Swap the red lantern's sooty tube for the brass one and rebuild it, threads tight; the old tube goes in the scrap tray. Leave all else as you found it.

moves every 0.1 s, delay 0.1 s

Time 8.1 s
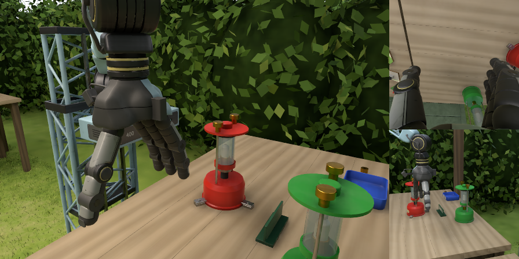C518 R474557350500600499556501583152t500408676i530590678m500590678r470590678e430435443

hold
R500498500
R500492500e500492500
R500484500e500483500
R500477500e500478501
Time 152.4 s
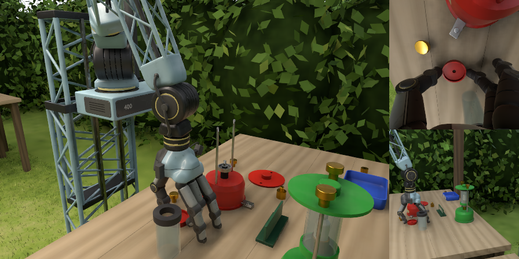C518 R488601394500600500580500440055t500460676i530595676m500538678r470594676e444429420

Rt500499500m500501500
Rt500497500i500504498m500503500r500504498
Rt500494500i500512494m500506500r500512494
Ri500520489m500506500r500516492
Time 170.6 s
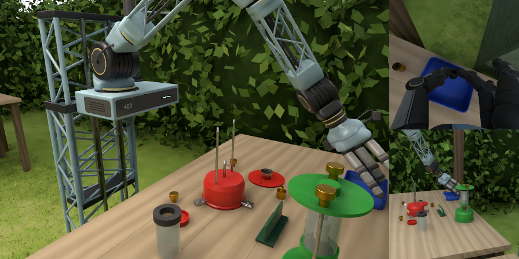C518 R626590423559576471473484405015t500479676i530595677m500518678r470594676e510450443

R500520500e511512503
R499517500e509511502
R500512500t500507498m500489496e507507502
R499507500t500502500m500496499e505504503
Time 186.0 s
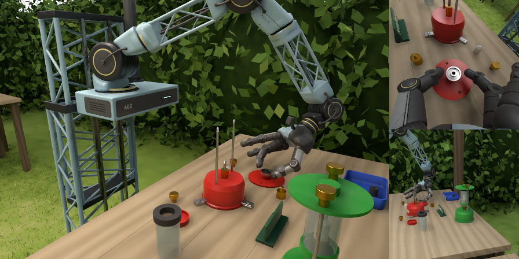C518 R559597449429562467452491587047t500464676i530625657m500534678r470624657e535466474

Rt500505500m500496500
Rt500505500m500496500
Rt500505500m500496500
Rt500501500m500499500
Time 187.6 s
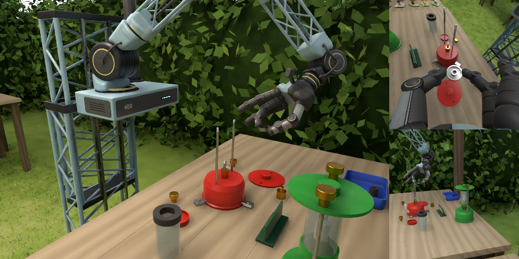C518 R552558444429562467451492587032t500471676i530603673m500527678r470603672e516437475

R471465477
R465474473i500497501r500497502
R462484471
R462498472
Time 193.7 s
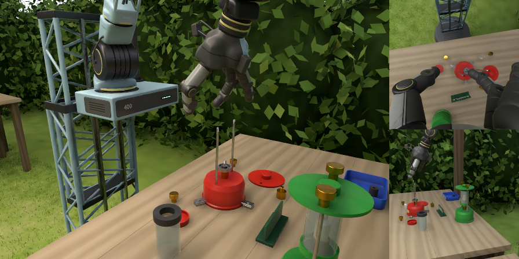C518 R505535406473590535575497566066t500454676i530624657m500544678r470625657e465409458

R479525486487538496500e486492510
R480532487487537498500
R483539489488535500500
R484544489488533501500
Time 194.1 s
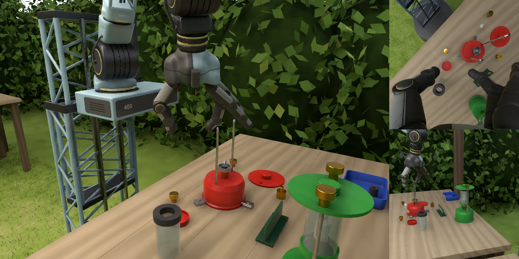C518 R495548399500597525600499506066t500454676i530624657m500544678r470625657e459406461

R487548491489530502500
R489551493490527503500
R492554495491523504500
R494555496493520504500
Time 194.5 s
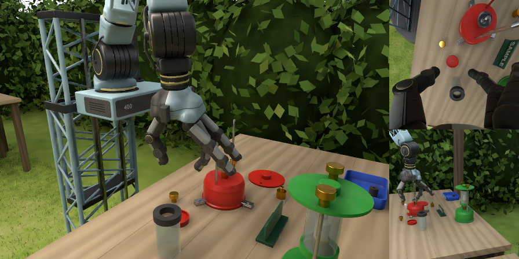C518 R490566395504599511594500466066t500454676i530624657m500544678r470625657e463409457

R496552498494516503500
R498547499496512503500
R499536501497508502500
R500525501498504501500
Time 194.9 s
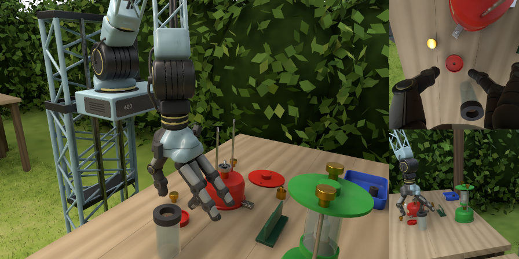C518 R488591393500600502581501441066t500454676i530624657m500544678r470625657e474419447

R500514501
R500508500
R500504500
hold
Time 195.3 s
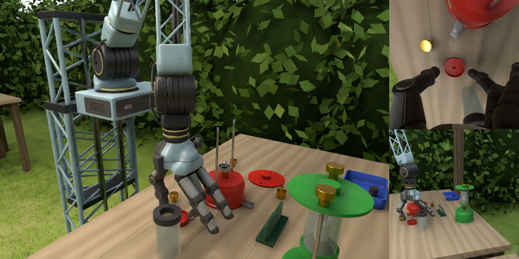C518 R488597393500600501580500440066t500454676i530624657m500544678r470625657e478423442

hold
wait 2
R501504500499500500500
R501509500
R501510500
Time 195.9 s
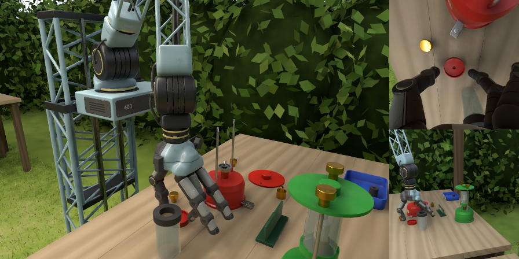C518 R488597393500600500580500440066t500454676i530624657m500544678r470625657e478424442

R500509500t500502500m500498500
R499506500t500505500m500495500
R500504500
R500502500t500505500m500495500
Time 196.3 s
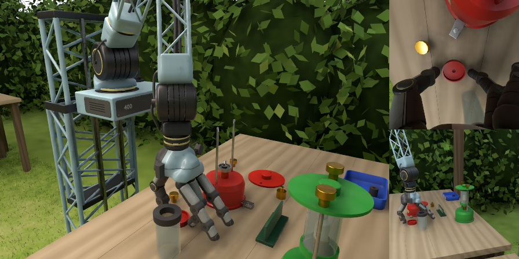C518 R488601393500600500580500440063t500456676i530624657m500542678r470625657e479426439

Rt500505500m500495500
Rt500505500
Rt500501500m500500501
Rt500503499i500499501m500495499r500499501
Rt500507499i500493506m500489498r500494505
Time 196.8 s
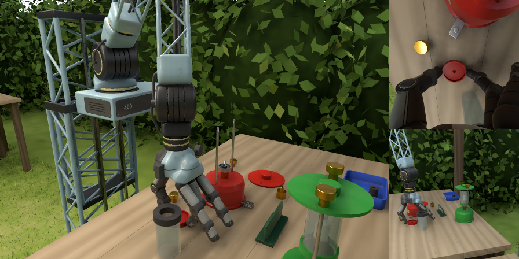C518 R488601393500600500580500440055t500460676i530624657m500539678r470625657e479426439

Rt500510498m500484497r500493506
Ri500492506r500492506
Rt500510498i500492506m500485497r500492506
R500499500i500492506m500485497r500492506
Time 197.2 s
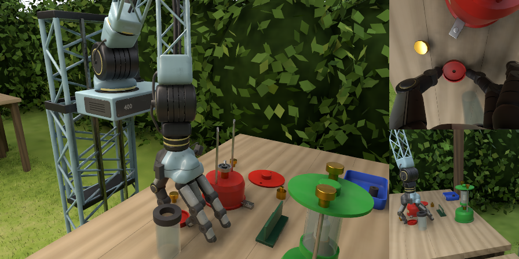C518 R488602393500600500580500440052t500461676i530618663m500537678r470618662e479426439

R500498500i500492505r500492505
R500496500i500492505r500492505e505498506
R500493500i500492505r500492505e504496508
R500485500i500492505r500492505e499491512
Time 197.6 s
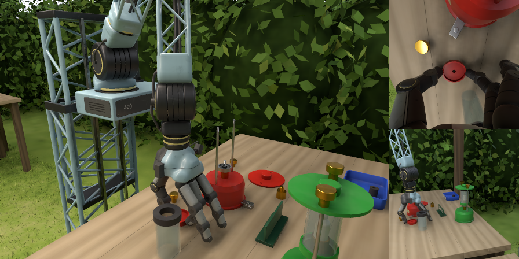C518 R488600393500600500580500440052t500461676i530606670m500537678r470607670e479426440

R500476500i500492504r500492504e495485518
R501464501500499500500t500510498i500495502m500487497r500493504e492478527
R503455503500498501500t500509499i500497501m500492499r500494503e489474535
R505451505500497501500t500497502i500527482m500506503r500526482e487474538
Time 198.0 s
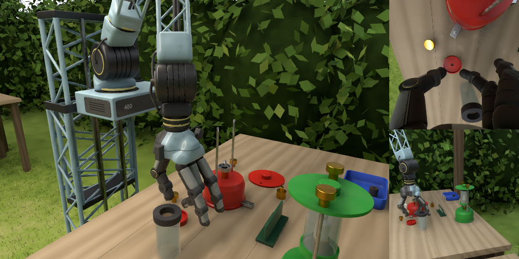C518 R489588394500600500580499441027t500471674i530598675m500522675r470598675e477420448

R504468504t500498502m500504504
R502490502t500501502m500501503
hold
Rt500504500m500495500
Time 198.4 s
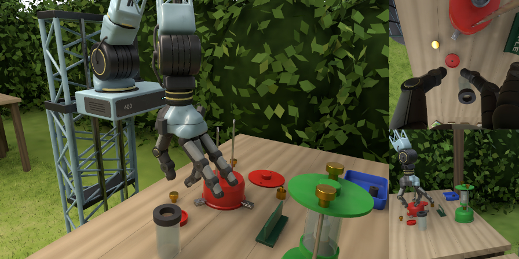C518 R490577395500600499582500442031t500471676i530623659m500525678r470622659e473412459

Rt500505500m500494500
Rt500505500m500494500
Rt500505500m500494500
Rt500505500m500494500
